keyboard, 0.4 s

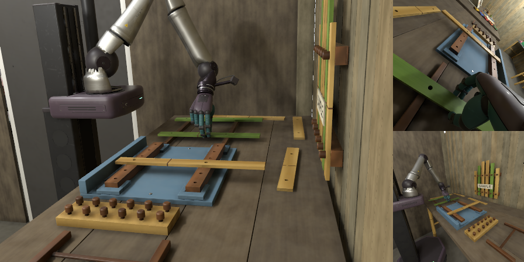R 21 335 1229, 0 100 0, -26 0 -97, 32, tips 15 21 124, 24 68 125, 7 69 125, -10 40 65, -21 39 59. Base. Camera 362, -1 26 97, 100 5 0

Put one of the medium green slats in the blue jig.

> r12 x17 thumb 2 15 -7 index -1 -9 -3 middle 0 -9 -4 ring 0 0 -3 little 1 1 -2
